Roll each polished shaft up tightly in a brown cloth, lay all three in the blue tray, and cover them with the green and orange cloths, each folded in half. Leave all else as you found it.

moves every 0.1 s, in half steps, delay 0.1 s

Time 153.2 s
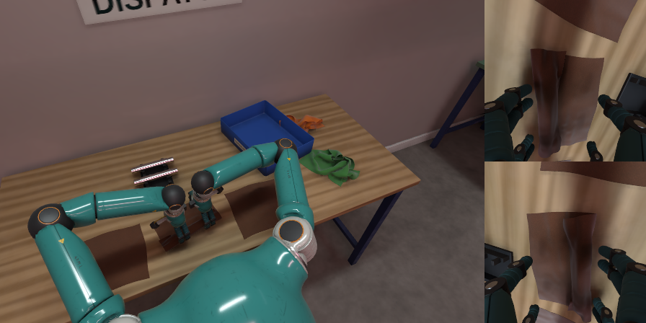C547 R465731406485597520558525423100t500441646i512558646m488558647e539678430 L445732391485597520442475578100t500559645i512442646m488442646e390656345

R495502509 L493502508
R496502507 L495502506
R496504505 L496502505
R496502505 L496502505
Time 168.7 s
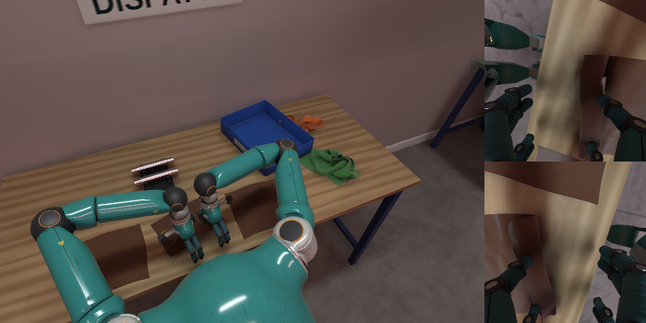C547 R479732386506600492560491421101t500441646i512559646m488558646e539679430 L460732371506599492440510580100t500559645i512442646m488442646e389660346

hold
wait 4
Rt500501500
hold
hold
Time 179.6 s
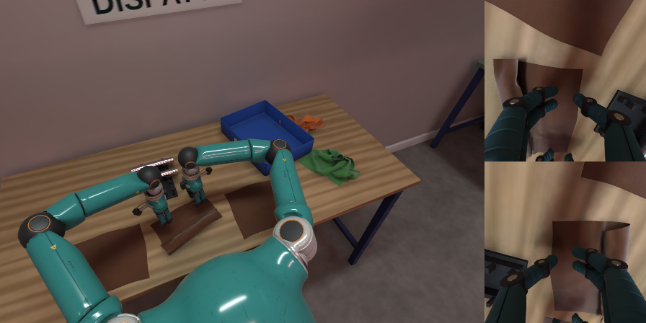C547 R458732421496600504566506425022t500480645i512519646m488519646e534679430 L431732399496600504434495575022t500521645i512481646m488481646e384660341

R498512506497500497500 L496514505497500497500
R496512505497500497500 L496514505497500497500
R497512503 L497512503497500497500
R497514503498500499500 L497512503
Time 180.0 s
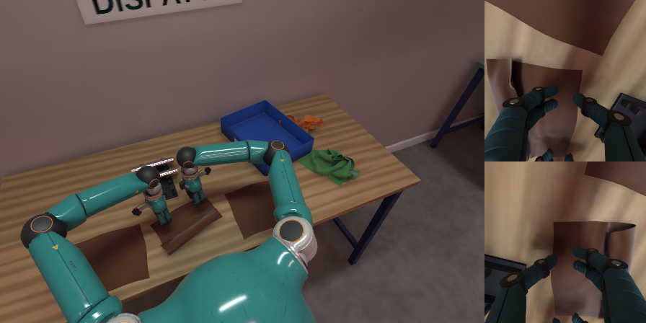C547 R457734423498600502566502425023t500479645i512519647m488519647e532681430 L431735400499600501434498575023t500521645i512481646m488481646e384662342

R497514503498500499500 L499512502498500499500
R499512502498500499500 L499514502498500499500
R499510502498500499500 L499512502498500499500
R497510500498500499500 L499508502498500499500
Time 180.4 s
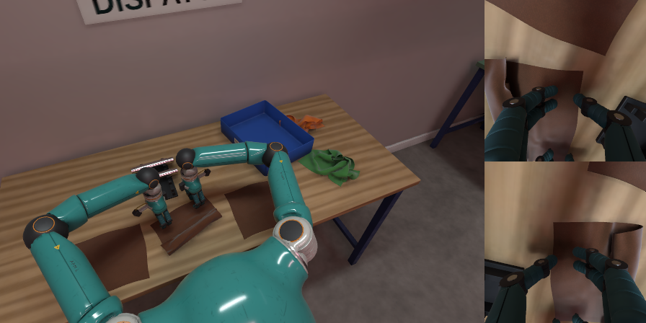C547 R457737423500600501566501425023t500479645i512519647m488519647e531682430 L430738400499600500434500575023t500521645i512481646m488481646e384664343

L499504502
hold
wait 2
R500502500 L500502500
R500504500 L500504500
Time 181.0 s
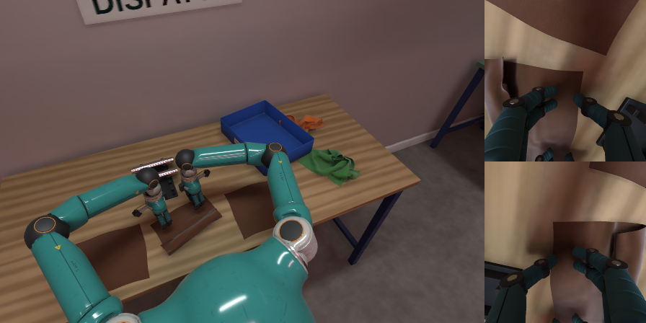C547 R457738423500600500566500425023t500479645i512519647m488519647e531683430 L430738400500600500434500575023t500521645i512481646m488481646e384665343

R501508498 L500508500
R503508497 L500510500
R503510497 L500510500
R503510497 L500510500
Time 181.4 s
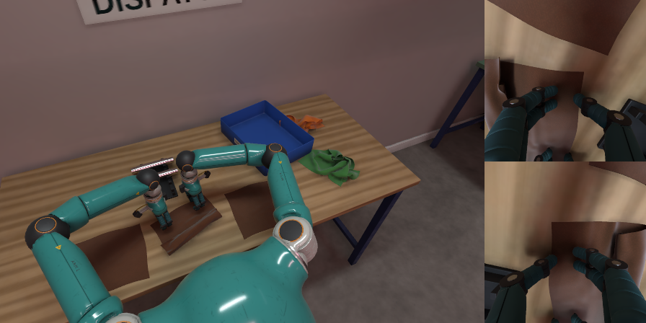C547 R457740423500600500566500425023t500479645i512519647m488519647e531684430 L430740400500600500434500575023t500521645i512481646m488481646e384666343

R501508498 L500508500
L500506500
R501506498
hold
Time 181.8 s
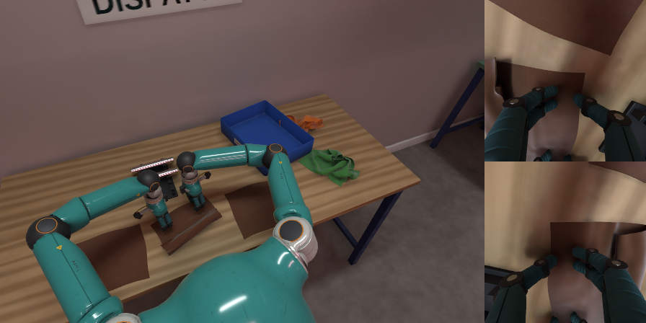C547 R457740422500600500566500425022t500479645i512518646m488518646e532684430 L430741400500600500434500575022t500521645i512481646m488481646e384667343

Lt500500501
Rm500502500
Rt500504500i500497500m500497500 Lt500497500i500504500m500504500
Rt500505500i500496500m500496500 L501502498t500495500
R501506498 Li500505500m500505500
R504506498t500505500i500496500m500496500 L501502498t500496500i500505500m500505500
R504506498t500505500i500496500m500496500 Lt500496500i500505500m500505500
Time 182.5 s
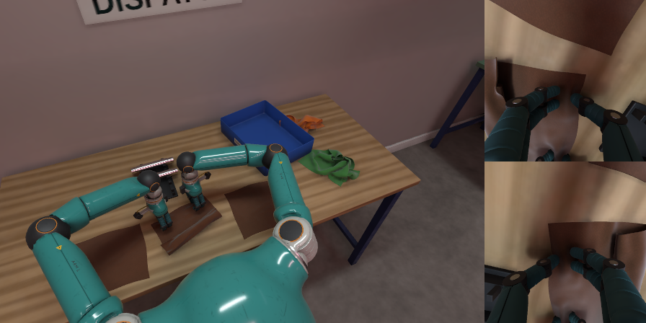C547 R457740422500600501566501425014t500483645i512515646m488515646e532684430 L431741400500600500434500575013t500516645i512486647m488485647e384666343

R504506498t500505500i500496500 L501502498t500496500i500505500m500505500
R503506497t500505500i500496500m500496500 L501502498t500496500i500505500m500505500
R503506497t500505500i500496500m500496500 L501502498t500496500i500505500m500505500
R503506497t500505500i500496500m500496500 Lt500496500i500505500m500505500
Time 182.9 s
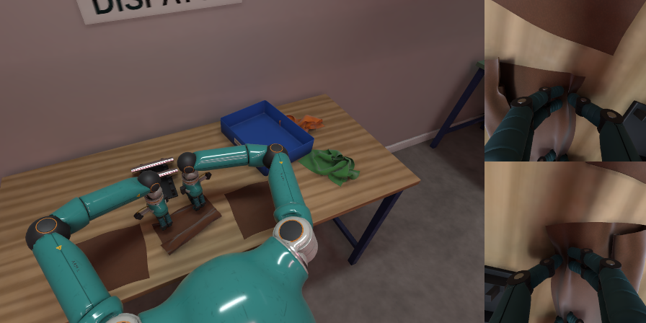C547 R458740422499600501566501425005t500489646i512511646m488511646e532684430 L431741399500600500434500575003t500511645i512491647m488490647e384666343

R504506498t500505500i500496500m500496500 L500502500t500496500i500505500m500505500
R504508498t500505500i500495500m500496500 L500502500t500496501i500505500m500506500
Rt500505500i500495500m500495500 L500502497t500496501i500506500m500506500
R504508498t500505500i500495500m500495500 Lt500495500m500506500
